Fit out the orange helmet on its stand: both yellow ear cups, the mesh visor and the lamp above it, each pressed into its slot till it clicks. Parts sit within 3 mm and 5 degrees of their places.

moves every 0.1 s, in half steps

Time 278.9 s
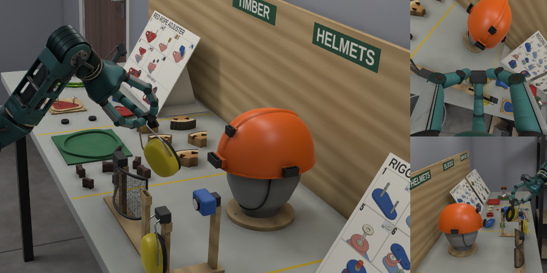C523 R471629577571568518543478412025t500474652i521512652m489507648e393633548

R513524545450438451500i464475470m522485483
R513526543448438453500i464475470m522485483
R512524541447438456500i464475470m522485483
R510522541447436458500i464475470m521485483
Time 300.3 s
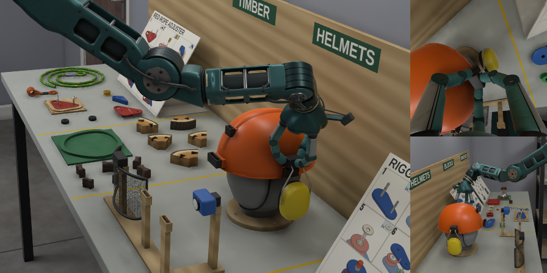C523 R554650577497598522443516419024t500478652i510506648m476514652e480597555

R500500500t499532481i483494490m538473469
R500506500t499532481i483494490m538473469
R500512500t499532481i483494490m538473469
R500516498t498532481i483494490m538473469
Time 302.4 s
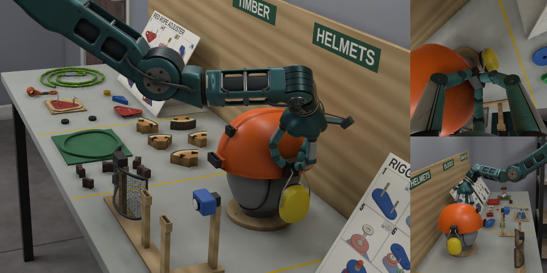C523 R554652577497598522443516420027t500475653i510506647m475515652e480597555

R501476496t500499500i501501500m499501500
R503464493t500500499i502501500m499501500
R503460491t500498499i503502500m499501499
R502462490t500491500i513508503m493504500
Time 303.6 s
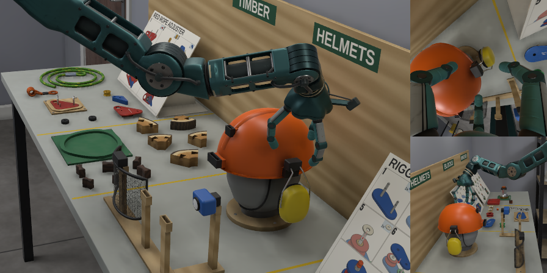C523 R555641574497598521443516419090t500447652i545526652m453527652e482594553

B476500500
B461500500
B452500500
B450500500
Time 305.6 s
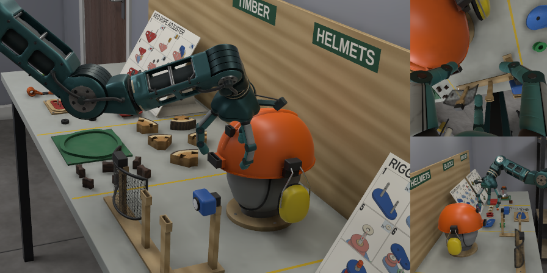C523 R516642568499598518453515413090t500447652i546526652m453527652e447605546

R417510537493480491500
R411512542492482489500
R407512543494484485500
R403512543493484483500
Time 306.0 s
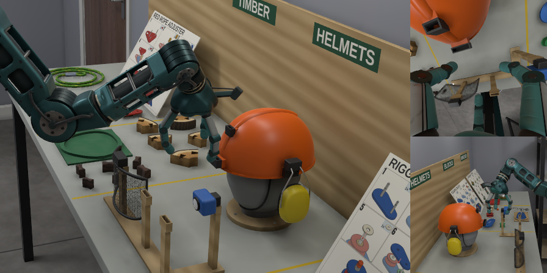C523 R496644577508599513466515407090t500447652i546526652m453527652e430620551

R405512543495484483500
R405512543497484482500
R407512541497486480500
R411512538499488482500
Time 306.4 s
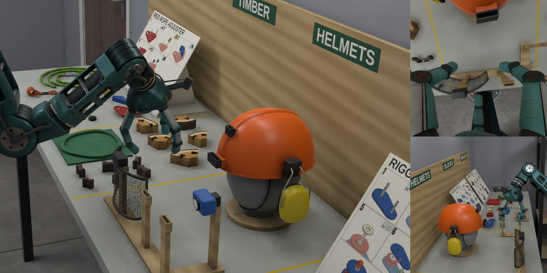C523 R478646585520597511478516404090t500447652i546526652m453527652e409630553

R414512536500488484500
R423514528500488486500
R433516525502488488500
R445518521502490490500
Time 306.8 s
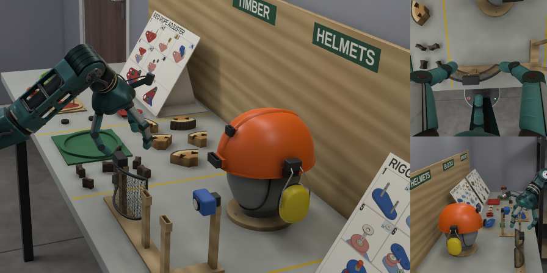C523 R461649592530594513488518402090t500447652i546526652m453527652e389634551

R456518517501490492500
R471520511
R483520505502496498500
R492514501
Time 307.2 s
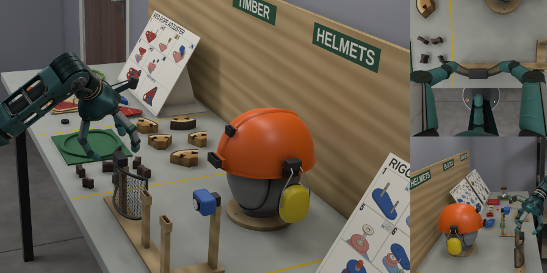C523 R454654594534593516494519402090t500447652i546526652m453527652e379634548

R498504500
hold
hold
hold
hold
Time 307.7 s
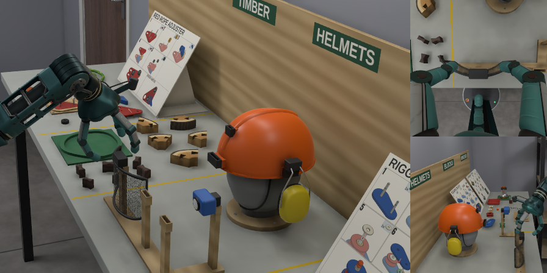C523 R454654594534593516494519402090t500447652i546526652m453527652e378634548

R498514500t500506500i495497500m505497500
R498526500t500512500i490494500m510494500
R498532500t500512500i490494500m510494500
R498530500500500498500t500512500i490494500m510494500
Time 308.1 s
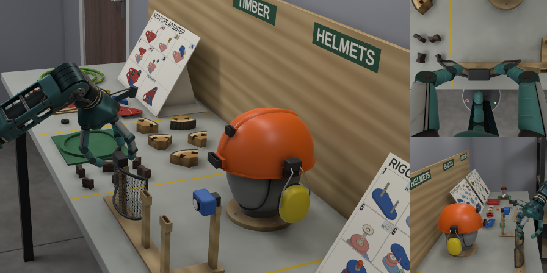C523 R453659595534593516494519402071t500457652i538522652m461522652e376634547

R498522500t500512500i490494500m510494500
R500514500t500512500i490494500m510494500
Rt500512500i490494500m510494500
Rt500499500i501500500m510494500
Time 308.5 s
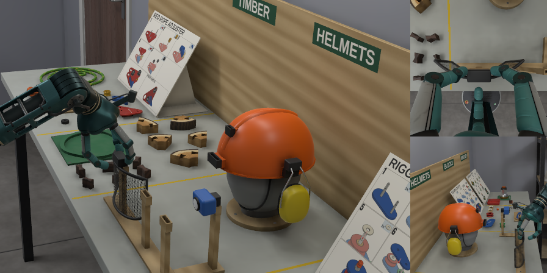C523 R453662595535592516495519402049t500467653i530517653m472516653e374634547

Rm511494500
Rm511494500
Rt500510498i489494497m506497497
R500500500t500523492i473485488m518490487
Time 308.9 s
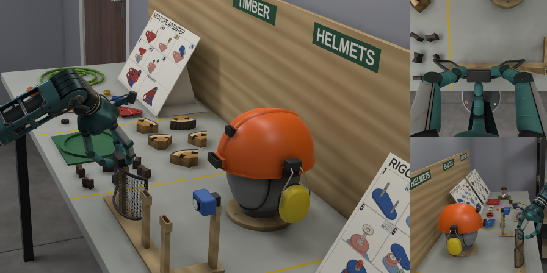C523 R453662595534593516494519402039t500467653i530517653m485509651e374634547

Rt500533485i461478477m528484476
Rt500535482i459476473m527485477
Rm521488483
hold
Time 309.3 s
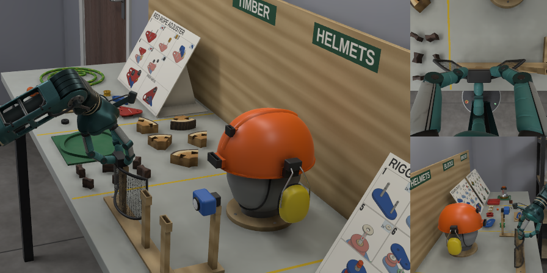C523 R453662595534593516494519402033t500469652i529517652m491505646e374634547

hold
Rm521488484
hold
R500498500
hold
R500498500
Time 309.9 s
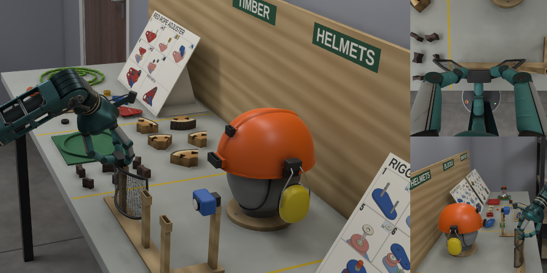C523 R453662595534593516494519402033t500469652i529517652m491505647e374634547

hold
hold
R500486500
R500470498500502502500
R495458495500504512500
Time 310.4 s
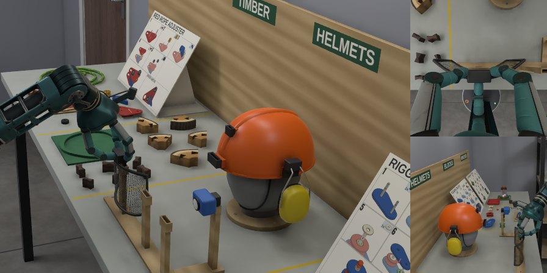C523 R453660595534593516494519402033t500469652i529517652m491505647e376634547

R488448488499508522500i460475473m521489484
R491434479502512528500i460475473
R498422474507514531500i460475473m521489484
R518412475509510521500i460475473m521489484
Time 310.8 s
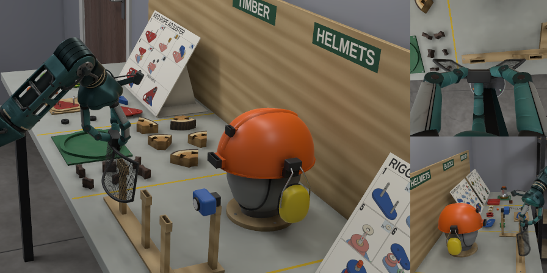C523 R451645591517597516482519403033t500469652i529517652m491505647e389634551

R539410478509506507500i460475473m520489484
R562424482505500495500i460475473m520489484
R583446485502494488500i460475473
R596480491498490484500i460475473
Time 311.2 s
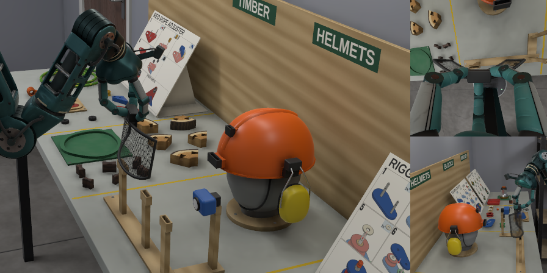C523 R464629587519596521483524405033t500469652i529517652m491505647e410630553

R601512497496490484500i460475473m520489485
R598532503496492484500i460475473m520489485
R592540504494494487500i460475473m520489485
R582542504494496489500i460474473m520489485
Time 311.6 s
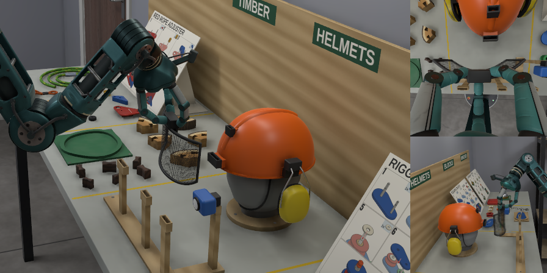C523 R486634587526595519491522403033t500469652i529517652m491505647e419626553

R571542503496500490500i460474473m520489485
R557536501496500490500i460474473m520490485
R547530501496500490500i460474473m520490485
R537524502497500492500i460474473m520490485
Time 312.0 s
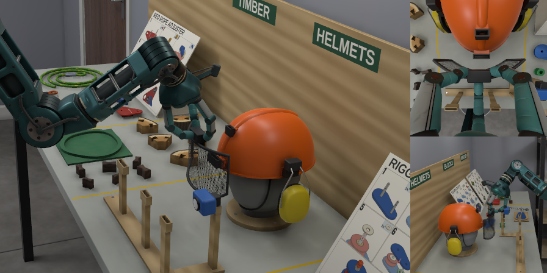C523 R499642587532593516493520402033t500469652i529517652m491505647e423624554

R527518502497500494500i460474472m520490485
R512510502i460474472m520490485
Ri461474472m520490485
Ri460474472m520490485
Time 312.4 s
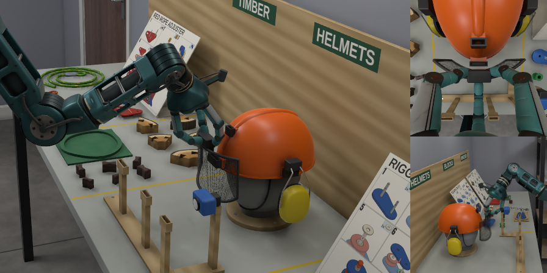C523 R503644587534593515494518402033t500469652i529517652m491505647e424624554

R500498498i460474472m520490485
R502500500i460474472m520490485
R509502505500500502500i460474472m520490486
R518504509499500504500i460474472m520490486
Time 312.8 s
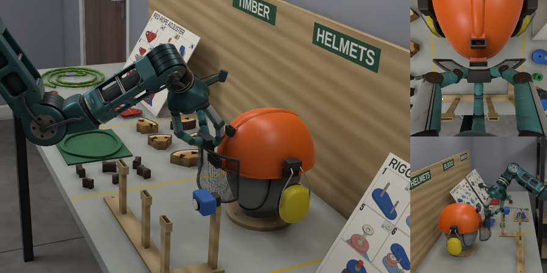C523 R504645588534593515494518402033t500469652i529517652m491505647e424623554

R518506511497500505500i460473472m520490486
R513508508499500504500i460473472m519490486
R509510503i460473472m519491486
R502512500i461473472m519491486
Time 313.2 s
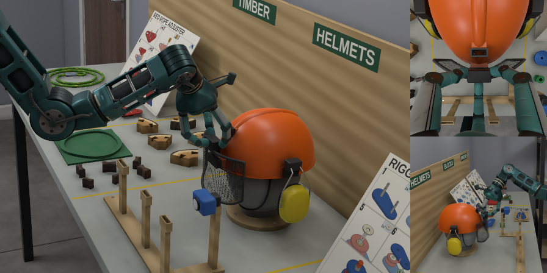C523 R507647589531594514493517402033t500469652i529517652m491505647e428621556

R498514498i461473472m519491486
R498512500i461473472m519491486
R500510500i460473472m519491487
R500510500i460473472m519491487
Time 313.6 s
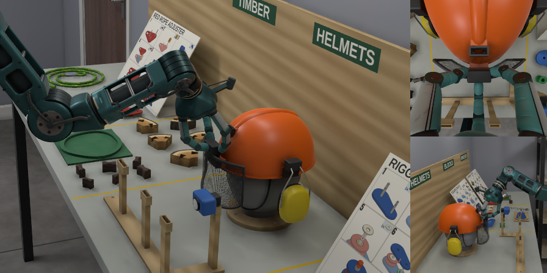C523 R507649589531594514493517402033t500469652i529517652m491505647e427622555

R500506500i461473472m519491487
R500502500t501534482i461473472m519491487
Rt501534482i461473472m519491487
Rt501534482i461473472m519491487
Rt501534482i461473472m518491487
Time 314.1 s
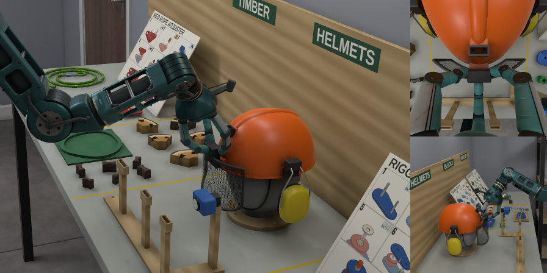C523 R507650589531594514493517402033t500469652i529517652m491505647e426622555

R500506500t501534482i461473472m518491487
R500512500t501534482i461473472m518491487
R500516500t501534482i461473472m518492487
R500518500i461473472m518492488
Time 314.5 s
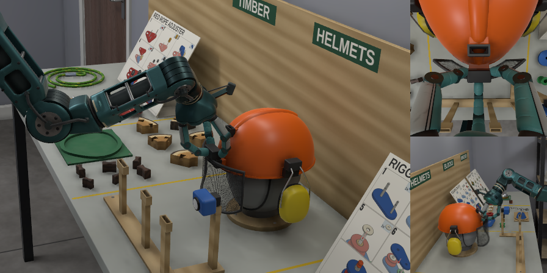C523 R507652589531594514493517402033t500469652i529517652m491505646e426622555

R498522500t501534482i460472471m518492488
R500528500498500502500t501534482i460472471m517492489
R500532500t501534482i460472470m517492489
R500534500t500533483i460477474m522487482
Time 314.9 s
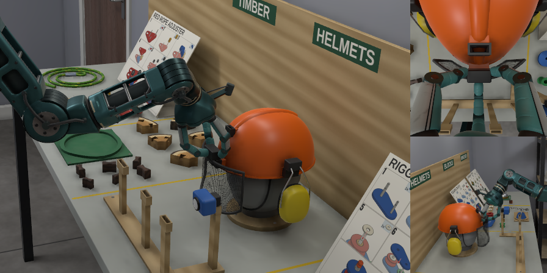C523 R507653589533593515494518402033t500469652i529517652m491505646e426622555

hold
hold
R500522500
R500510500
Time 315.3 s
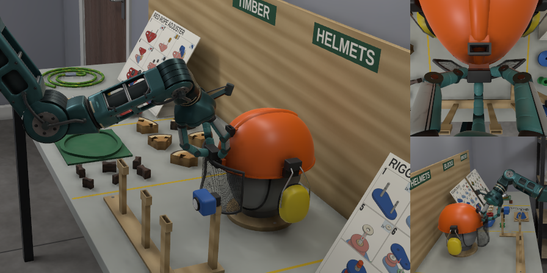C523 R507653589532593515493518402033t500469652i529517652m491505646e425622555

R500500500
R500492500
hold
hold
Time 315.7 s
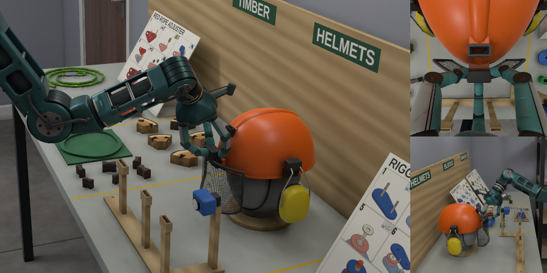C523 R507652589530594514493517402033t500469652i529517652m491505646e426622555

R500496498t500526489i468482483m517490487
Rt500509497i488493496m506496496
R498486498t500499500i500500501m499500500
R495472497t500499500i501500500m499501500
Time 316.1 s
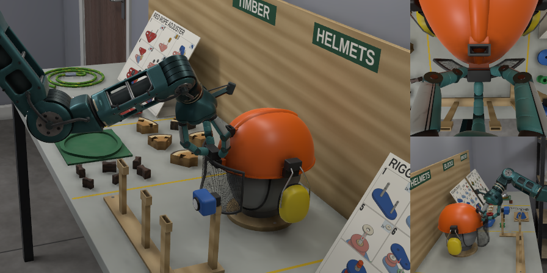C523 R507651589530594514493516402036t500467652i530518653m491505646e426622555

R492456487t500499499i501501499m498501500
R486452472t500498499i502501499m498501500
R488466447502498502500t500492500i507504500m484509504
R492482422t500487501i511506500m475515505
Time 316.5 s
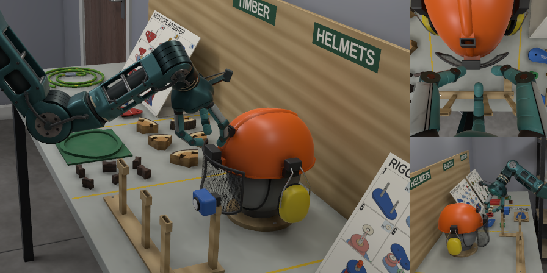C523 R505643583531594515494517402042t500464651i532519652m487508647e427621553

R497494405502498500500t500483501i514508500m471517505
R496500397t500482501i515509500m475515503
R494504398502500498500t500489500i510506500
R493508402501500496500t500496500i504502500m491505500
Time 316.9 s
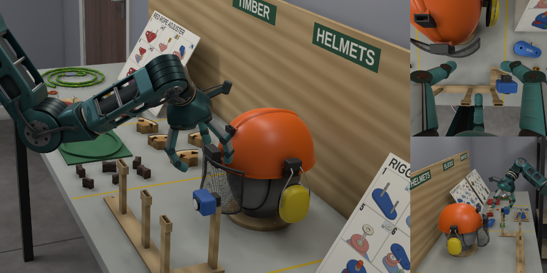C523 R504642558532593517495520402093t500444653i549528652m455526653e426622543

R495512414501500494500
R496514424501500494500
R496516438501502494500
R496518450501502494500
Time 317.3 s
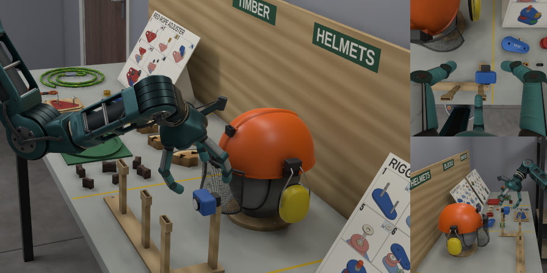C523 R503645543537591518496521402094t500444653i548528652m452528652e424622535

R497520466
R499518478500502498500
R498512490
hold
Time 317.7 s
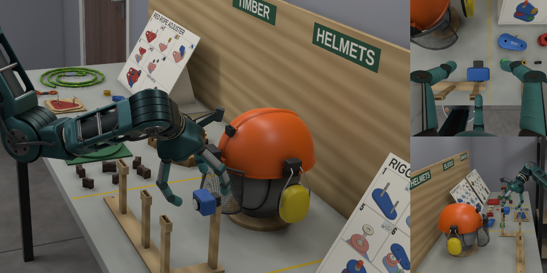C523 R502649538539590518495522403094t500444653i548528652m452528652e422623534

hold
hold
R502514502t500505500i495497500m505497500
R502526502498500500500t500511500i490494500m510494500
R500532502t500512500i490494500m510494500
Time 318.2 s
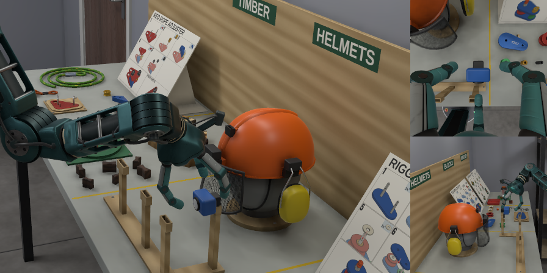C523 R503651539539591517495521402085t500449653i544526652m456525652e421623534

R500532502t500512500i490494500m510494500
R498524502t500512500i490494500m510494500
R500514500t500512500i490494500m510494500
Rt500509500i489494500m511494500
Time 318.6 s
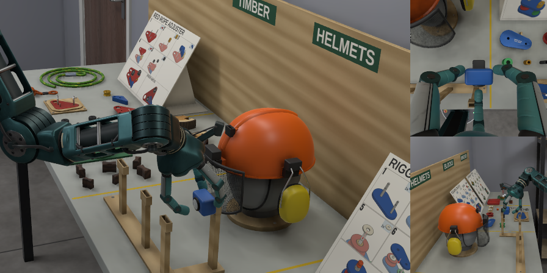C523 R503656539539591517495521402059t500462653i534520653m468518653e420624535

Rt500499499i501500500m510494500
Rm511494500
Rm511494500
Rt500507498i491495497m506497497
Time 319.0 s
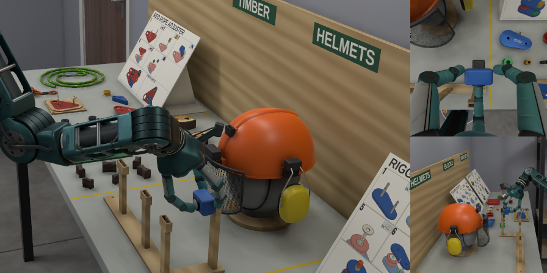C523 R503657539539591517495521402051t500460652i535520653m481511653e420624535

Rt500521494i475485490m518490488
Rt500532487i462478480m528484477
Rt500535485i459476476m529483477
Rm527484479
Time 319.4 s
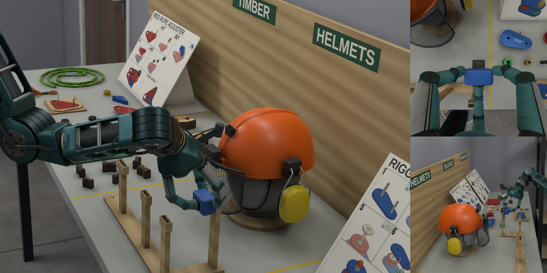C523 R503657539539591517495521402043t500463652i532518652m486508649e420624535

hold
Rt500534485
hold
R500496500
R500484500
R500470502
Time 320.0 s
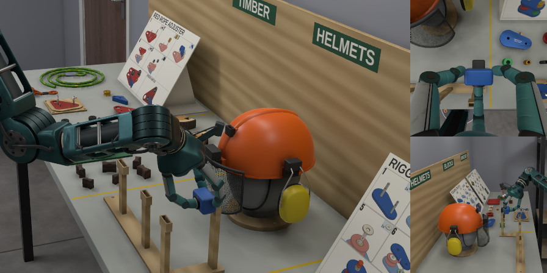C523 R503656539538591517495521402043t500463652i532518652m486508649e420624535

R501456508i460476476m526485481
R501446520500500502500
R503444544500498502500
R506448568498498502500
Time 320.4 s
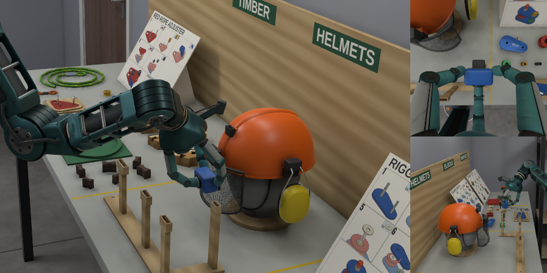C523 R503646542538591517495521402043t500463652i532518652m486508649e423623536

R508452588498498502500
R507456598500498502500
R505462598
R505466594
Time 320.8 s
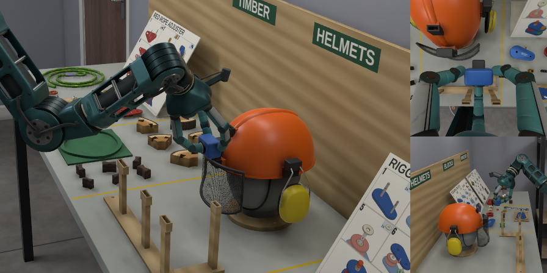C523 R504636562536592517496520402043t500463652i532518652m486508649e428621544

R503470587
R502474577502502498500
R502478564
R500482555502500498500t500535484i460476475m525485481
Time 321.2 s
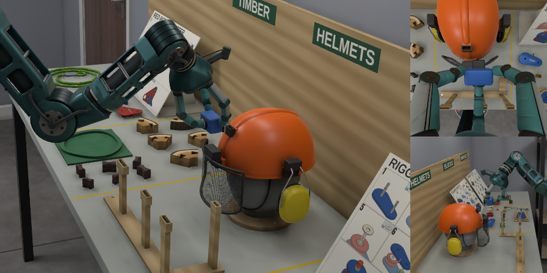C523 R505630580537591517495520402043t500463652i532518652m486508649e430620552

R500486540502500498500i460476475m525485482
R500490528i460475475
R500494516502500498500i460475475
Ri460475475
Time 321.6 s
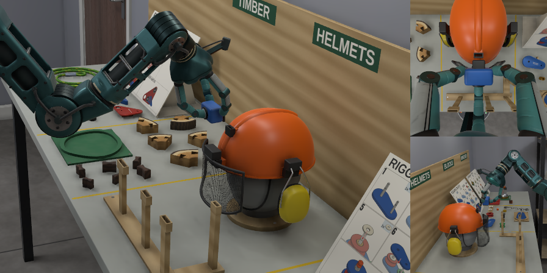C523 R505627588538591517495521402043t500464652i532518652m486508649e431619555

Ri460475475
Ri460475475
Ri460475475m524485482
Ri460475475
R507502503498500502500i460475475m524485483
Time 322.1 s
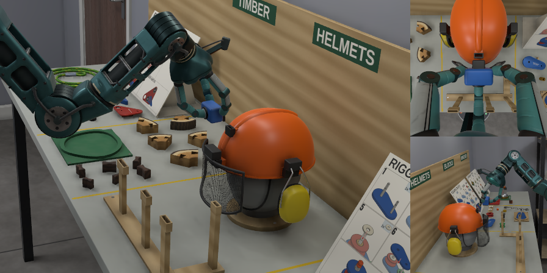C523 R505627588538591518495521402043t500464652i532518652m486508649e431619555

R520504509497500507500i460475475
R526506512495500509500i460475475
R524508510495500509500i460475475
R515510506499500506500i460475475m524486483
